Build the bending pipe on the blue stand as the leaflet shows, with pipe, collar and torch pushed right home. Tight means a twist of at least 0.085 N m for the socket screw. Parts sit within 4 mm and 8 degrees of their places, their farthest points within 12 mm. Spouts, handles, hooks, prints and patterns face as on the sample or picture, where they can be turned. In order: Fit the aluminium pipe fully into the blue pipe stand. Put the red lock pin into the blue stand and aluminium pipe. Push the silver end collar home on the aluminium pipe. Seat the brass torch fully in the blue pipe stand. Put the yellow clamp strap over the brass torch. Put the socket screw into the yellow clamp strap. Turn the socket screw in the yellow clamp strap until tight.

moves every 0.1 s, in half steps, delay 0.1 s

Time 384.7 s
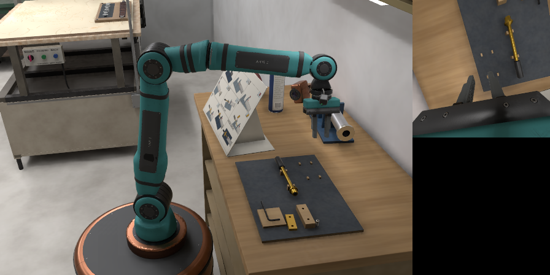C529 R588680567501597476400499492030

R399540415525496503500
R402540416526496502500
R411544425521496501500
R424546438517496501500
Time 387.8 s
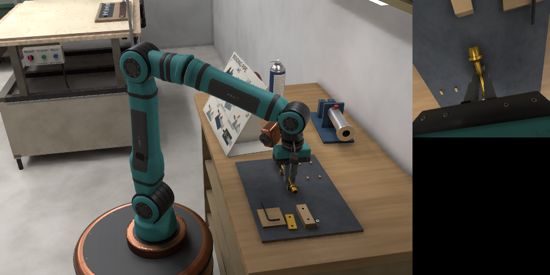C529 R561703544500600500401500487011

R545436601504502499500
R552450613506502501500
R553462619
R554464621506502501500
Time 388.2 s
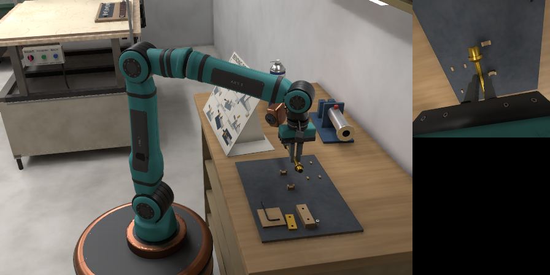C529 R568692558500600501401500489011

R555464622506502499500
R555464621506504499500
R556466620
R556466623504504499500
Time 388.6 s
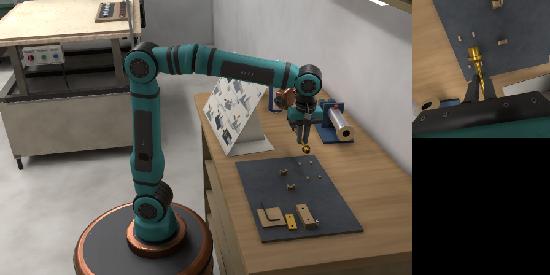C529 R577687578500600504400500490011

R555470623506502500500
R557470622506502500500
R556470620507502498500
R556472622507502498500
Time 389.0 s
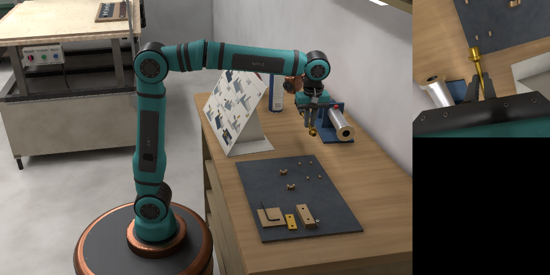C529 R587682599499600506400500492011

R556474622507504499500
R557476623
R557476622504504500500
R558476624506502501500
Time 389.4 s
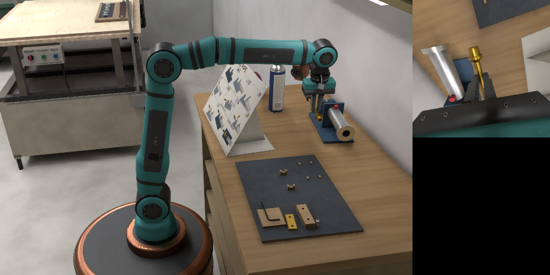C529 R597678620500600509400500494011

R556478621506502501500
R558480623507502499500
R557482621505502499500
R557484621505504499500
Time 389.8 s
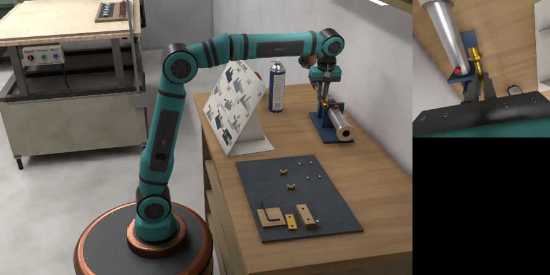C529 R607674641499599511400500496011

R557506613
R552534600506502499500
R540564564506502499500
R524576528
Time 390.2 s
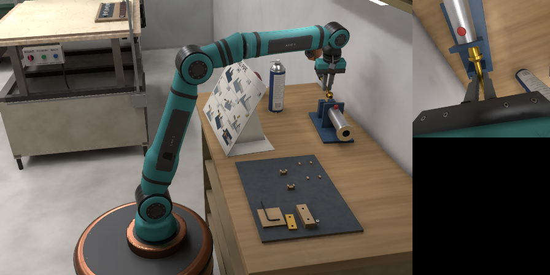C529 R617675661500599513400500498011

R510568500
R501548491
R499524492
hold
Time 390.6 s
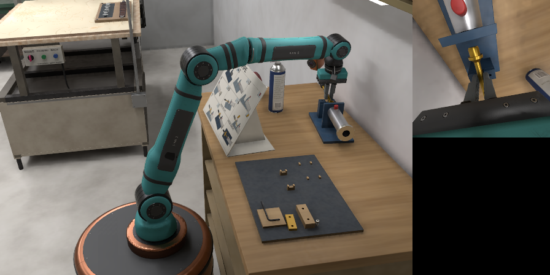C529 R620687664500599515400501498011

hold
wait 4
R500494497
hold
hold
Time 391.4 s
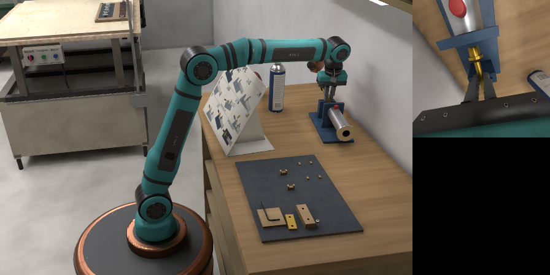C529 R620689664500599515400501498011

hold
R496500492502500501500
R498504486
R499504482
R498502483
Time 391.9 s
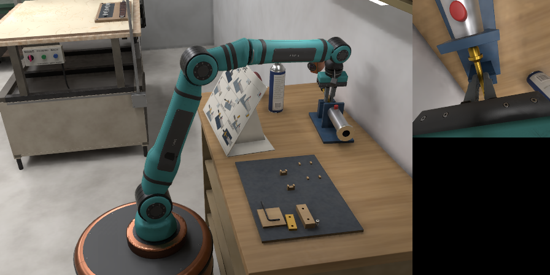C529 R620689662500599516400500498011

R498500486498500499500
R496500489496500499500
R499504492487500500500
R497508493480500500500
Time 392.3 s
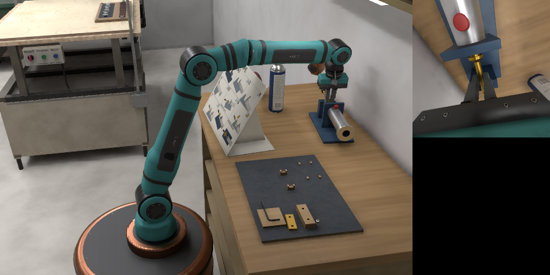C529 R620690660500599514400500498011

R498510492477500499500
R498508490480500499500
R498504485487500500500
R499500484
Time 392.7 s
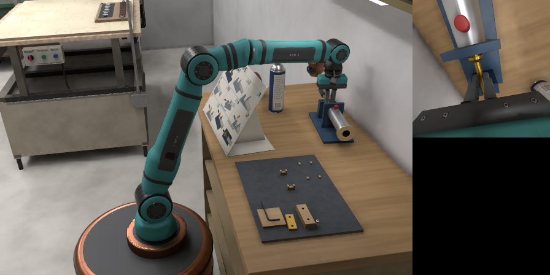C529 R620692659500600502400500498011

R500498480
R499496482
R499496486
R499496490
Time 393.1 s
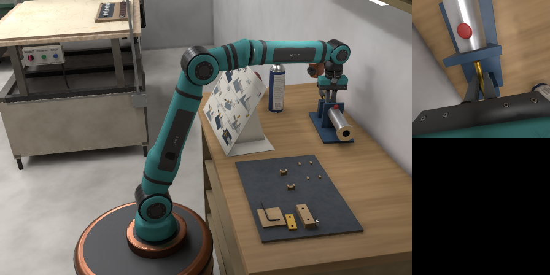C529 R620692657500600501400500498011

R498496496
R498496502
hold
R498496502
hold
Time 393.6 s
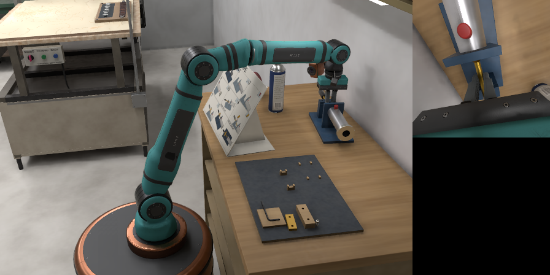C529 R620692657500600501400500498011

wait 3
R498496502
hold
hold
R498498498
R498498494
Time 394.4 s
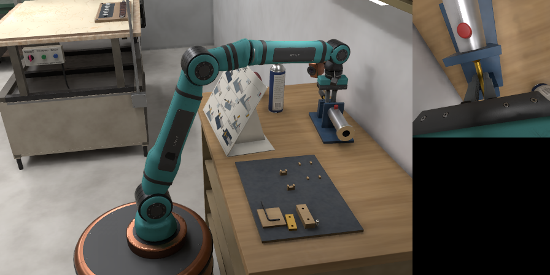C529 R620692657500600500400500498011

hold
R498498494
hold
hold
R498496498500500500500
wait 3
R498498498500500500513
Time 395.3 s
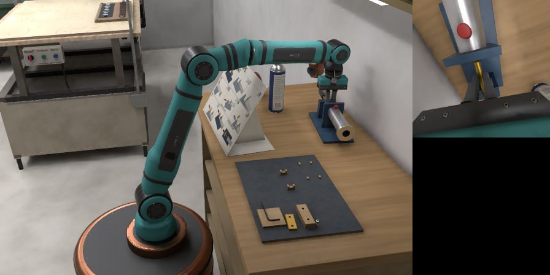C529 R620692657500600501400500498011

hold
hold
hold
R498486498
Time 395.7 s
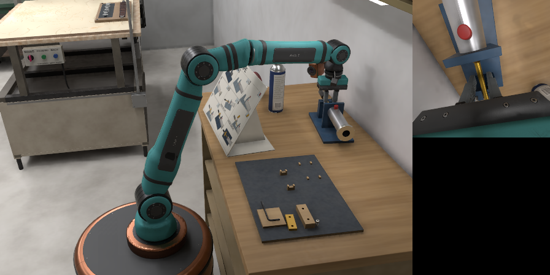C529 R620692657500600501400500498024

R496462494
R489434481
R474414459
R457418434
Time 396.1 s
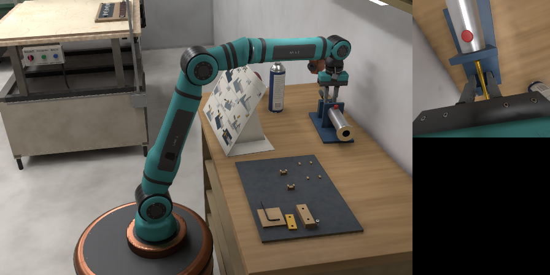C529 R619686655500600501400500498024

R441442409
R432472394
R427492387
R426500385
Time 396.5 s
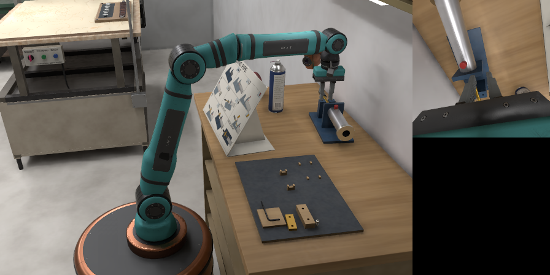C529 R610677640500600501400500498024

R424502386498500500500
R424504386
R424504386
R427504385
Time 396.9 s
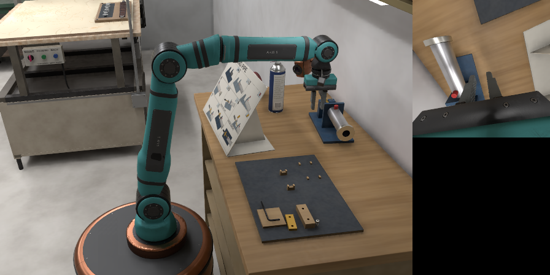C529 R597678621500600501400500498024

R428504384
R433506382
R435508380
R437508380498500500508
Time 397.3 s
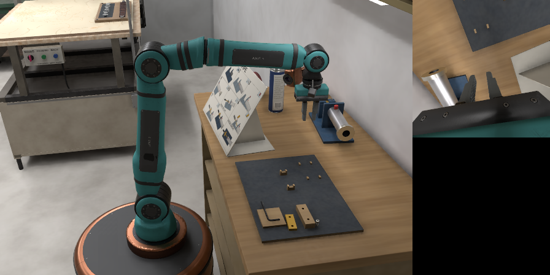C529 R585679600500600501400500498024

R442508378
R444510376
R447512375
R451512373
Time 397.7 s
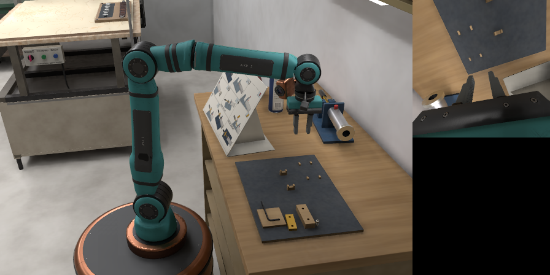C529 R575681579500600501400500498032

R455514373
R460514371
R462516371
R464516370
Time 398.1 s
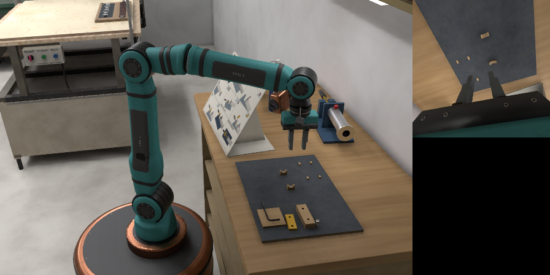C529 R568684557500600501400500498032

R468518370
R470518368
R474518368
R474518368
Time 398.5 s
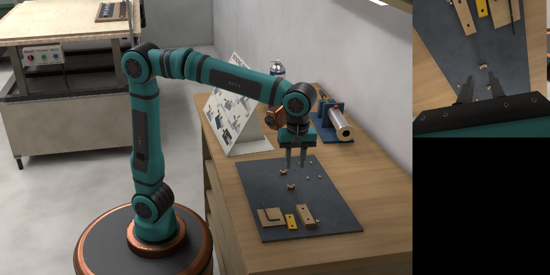C529 R562688535500600501400500498032

R477518368
R476520368
R476520368
R476522372
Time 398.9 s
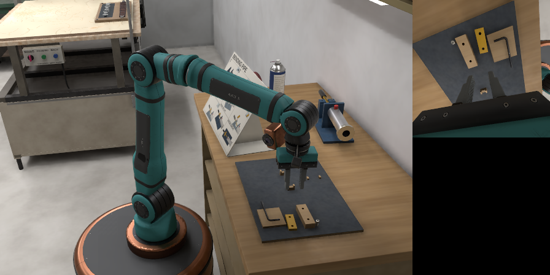C529 R558691512500600501400500498032

R477528386
R483534411
R489536447
R495530476
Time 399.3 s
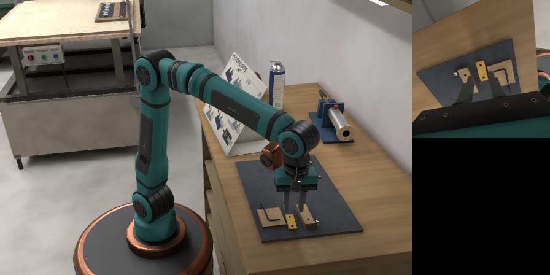C529 R555697494500600501400500498032

R498518494
hold
hold
hold
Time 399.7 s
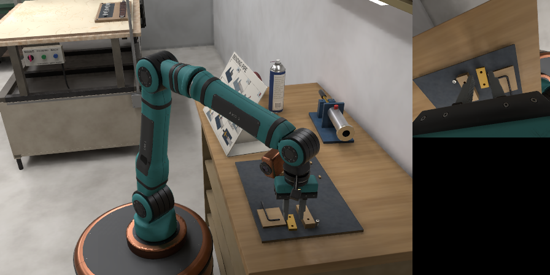C529 R555700492500600500400500498032

hold
hold
hold
R498496504
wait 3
R500522502
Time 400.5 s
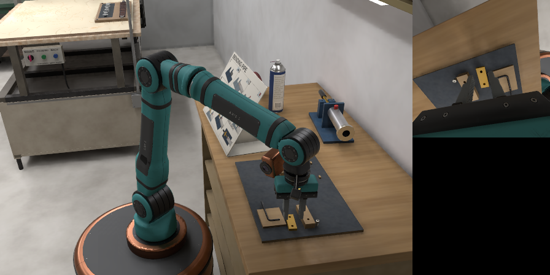C529 R555700492500600500400500498032

R500544502
R500556504
R498546504
R498526504
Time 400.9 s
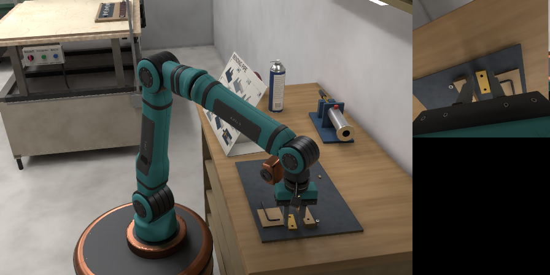C529 R555707492500600500400500498032

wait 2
R498498502
R498488502
R498482502
R498480502
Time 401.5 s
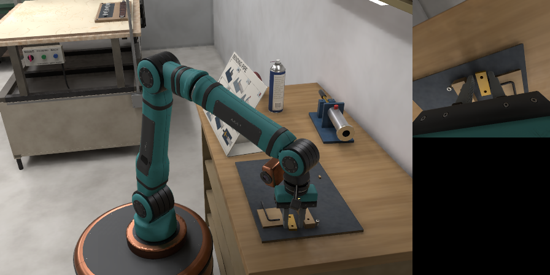C529 R555708492499600500400499498032

R498484500
R498492500
hold
hold
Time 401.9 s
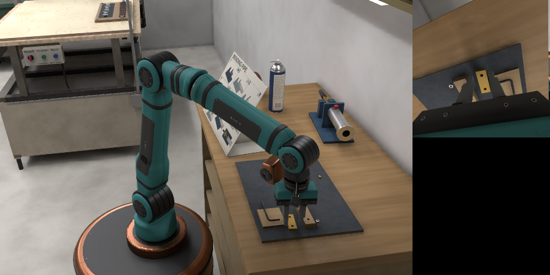C529 R555706492500600500400500498032

R498474502
R498458502500500500508
R496464500
R496492500
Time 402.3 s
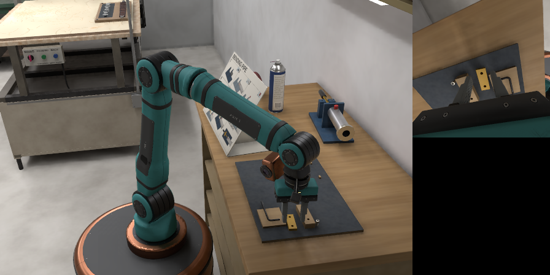C529 R555702492500600500400500498040

R496516498
R498522500
R498516502
hold
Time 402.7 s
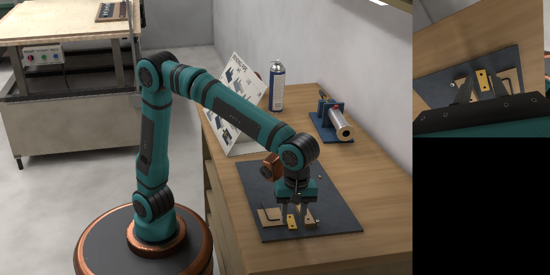C529 R555704492500600500400500498040

hold
hold
hold
R498510500
R498522500
